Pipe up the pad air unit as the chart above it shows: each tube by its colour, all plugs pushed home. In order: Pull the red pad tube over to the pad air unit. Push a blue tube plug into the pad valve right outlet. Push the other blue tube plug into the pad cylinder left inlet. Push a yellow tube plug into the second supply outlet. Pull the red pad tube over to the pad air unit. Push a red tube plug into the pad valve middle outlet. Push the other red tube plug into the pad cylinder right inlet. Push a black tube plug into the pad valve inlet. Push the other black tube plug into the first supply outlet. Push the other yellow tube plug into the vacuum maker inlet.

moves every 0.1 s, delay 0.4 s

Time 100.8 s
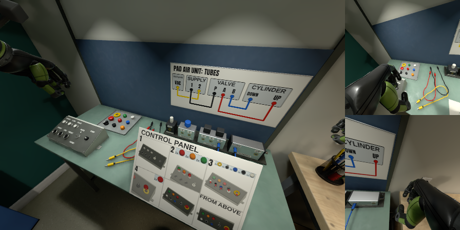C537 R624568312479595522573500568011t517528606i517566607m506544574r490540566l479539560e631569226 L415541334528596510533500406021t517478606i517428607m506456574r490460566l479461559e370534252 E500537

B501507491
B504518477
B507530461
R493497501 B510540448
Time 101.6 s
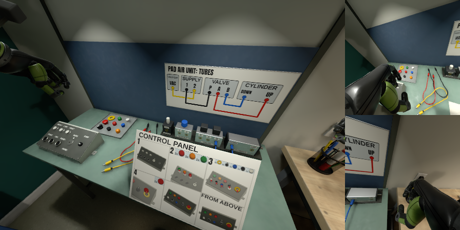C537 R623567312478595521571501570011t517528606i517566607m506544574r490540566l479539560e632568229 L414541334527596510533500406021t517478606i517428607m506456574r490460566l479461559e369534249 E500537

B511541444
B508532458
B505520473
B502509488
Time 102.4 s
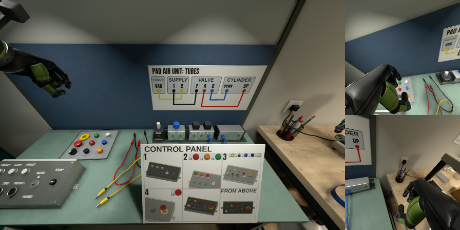C537 R626567312479596521571500570011t517528606i517566607m506544574r490540566l479539560e634569225 L416542334528595509533499406021t517478606i517428607m506456574r490460566l479461559e372533251 E500537

hold
hold
hold
hold
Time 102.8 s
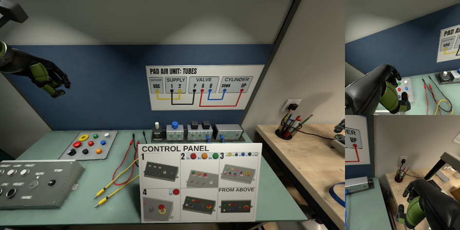C537 R625567312479595521571501570011t517528606i517566607m506544574r490540566l479539560e631569226 L415541334528596510533500406021t517478606i517428607m506456574r490460566l479461559e369534252 E500537

hold
L500504496500505500500t500496500i500504500
L501511493500511499500t500498499i500502499m500500499
L501520488500518498500t500496500i500504500m499500500
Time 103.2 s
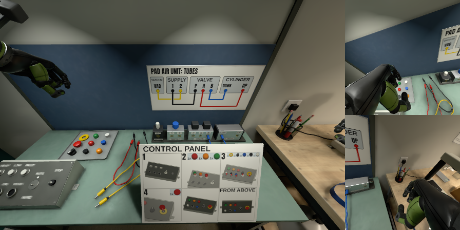C537 R625567312479596521571500570011t517528606i517566607m506544574r490540566l479539560e632568225 L415542334528596510533500406021t517478606i517428607m506456574r490460566l479461559e370534252 E500537

L502527484501524498500t500499500i500502500m500500499
L503531482501528497500t500499501m500500501
L504533481500531497500t500499499i500502499m500500499
L504533481500531497500t500501500i500500501m500500501
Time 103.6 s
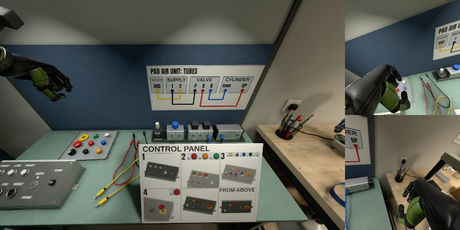C537 R625567312479596521571501570011t517528606i517566607m506544574r490540566l479539560e631568225 L415545332529595506522499402017t517475606i517431607m506456574r490460566l479461559e369536251 E500537

L505533481500531497500t500498499i500503499m500500499r500500499
L505533482499531498500t500500501i500500501m500500501r500499500
L504533483499531498500
L504534485498531498500
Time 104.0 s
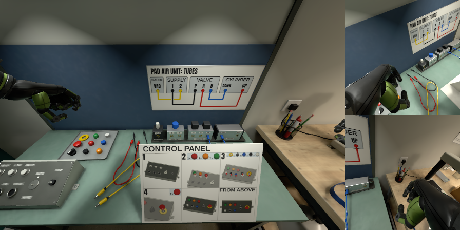C537 R625567312479596521571500570011t517528606i517566607m506544574r490540566l479539560e632568226 L417559324533594493479500402014t517474606i517433607m506456574r490460566l479461559e366548244 E500537

L504536487498531498500i500499500
L503538490498531499500
L503538493499531499500r500501500e505491523
L503538494498531499500e507489529
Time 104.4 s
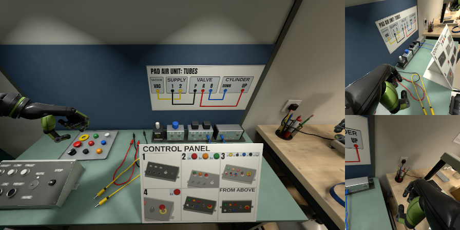C537 R625567312479596521571500570011t517528606i517566607m506544574r490540566l479539560e632569226 L419574315529593477437500422014t517473607i517433608m506456574r490459566l479461559e365553242 E500537

L503537493498531499500e509490531
L504539493498531499500e511497534
L503538493498530500500e513504536
L503539492498531500500e514507534
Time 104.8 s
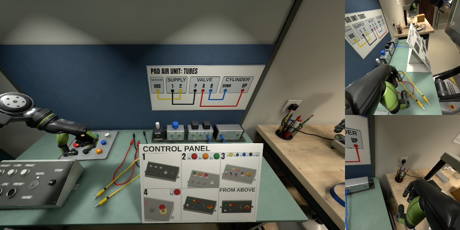C537 R625567312479596521571500570011t517528606i517566607m506544574r490540566l479539560e632568226 L420591311516591463408499460015t517474607i517432608m506456575r490460566l479461559e366551249 E500537

L504538492498531500500
L504538491498531500500
L503538491499530501500
L503539492499527501500
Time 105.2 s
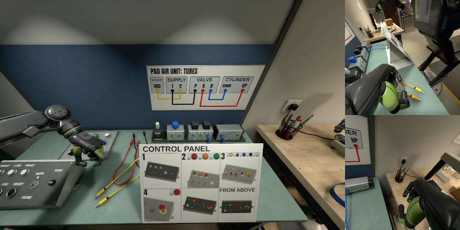C537 R625567312479596521571501570011t517528606i517566607m506544574r490540566l479539560e631569225 L421609307497590456400499506015t517474607i517432608m506456575r490460566l479461559e371549264 E500537

L502537493499523501500e519512525
L501530495499514500500e515509518
L500520498
L499509498501500500500
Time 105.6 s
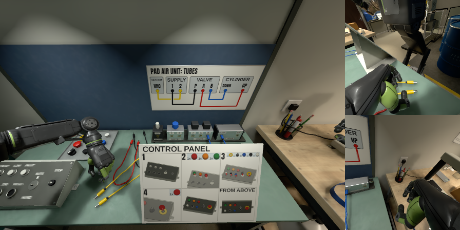C537 R625567312479596521571501570011t517528606i517566607m506544574r490540566l479539560e631568225 L422626304476588459413500550015t517474607i517432608m506456575r490460566l479461559e379554279 E500537

hold
L500499499
hold
hold
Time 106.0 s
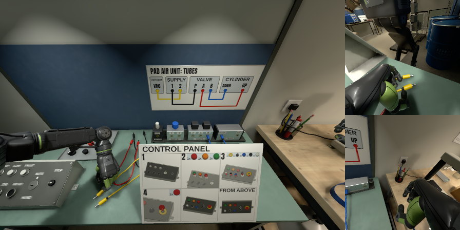C537 R625567311479596521571501570011t517528606i517566607m506544574r490540566l479539560e631568225 L422638302469587462423501564015t517474607i517432608m506456575r490460566l479461559e385559286 E500537

hold
hold
L499500499
hold
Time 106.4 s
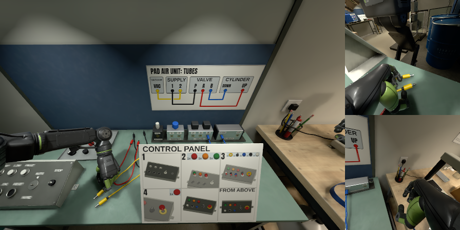C537 R625567312479596521571501570011t517528606i517566607m506544574r490540566l479539560e631569225 L422638303469588463423500564015t517474607i517432608m506456575r490460566l479461559e385559287 E500537

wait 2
L497498500t499511502i498489501
L494497502t498515509i497480514
L491496504500499500500t498519516i498481517
L488495505t500515514
L489495504500499500500t502510508i501495504
L492497503t501503502
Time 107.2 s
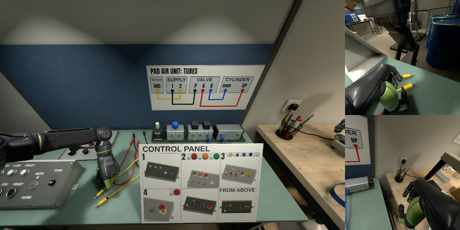C537 R625567312479596521571501570011t517528606i517566607m506544574r490540566l479539560e631568225 L422638303469588463423500564018t517476608i517430608m506456575r490460566l479461559e385559286 E500537

Lt500502500
L499499500t500501500
Lt499501500
hold
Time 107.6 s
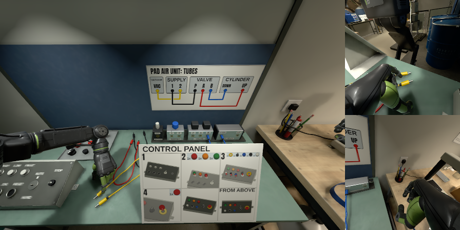C537 R625567312479596521571501570011t517528606i517566607m506544574r490540566l479539560e631568225 L418636305470588462422500563049t516497624i515410625m506456575r490460566l479461559e384559286 E500537

hold
hold
hold
hold
hold
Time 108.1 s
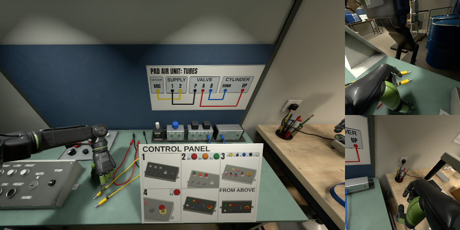C537 R625567312479596521571501570011t517528606i517566607m506544574r490540566l479539560e631568225 L417636306470588462422500563051t516498624i515408625m506456575r490460566l479461559e384559286 E500537

L499500499
L499502499
L499505499
L500505499
L500505499
L499505499
L499505499
L500505499
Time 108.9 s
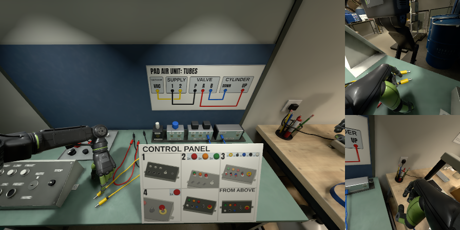C537 R625567312479596521571501570011t517528606i517566607m506544574r490540566l479539560e631569225 L417637306470588462422500563051t516498624i515408625m506456575r490460566l479461559e384559286 E500537

L500505499
L499505499
L499505499
L499505499
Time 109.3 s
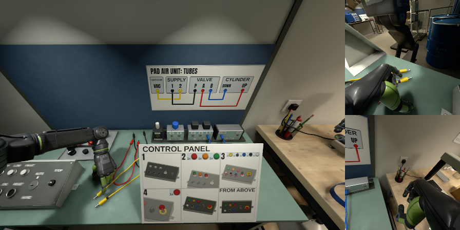C537 R625567312479596521571501570011t517528606i517566607m506544574r490540566l479539560e631568225 L417640305470588462422500563051t516498624i515408625m506456575r490460566l479461559e385561286 E500537

L499499499t498500500
Li499500500
hold
hold
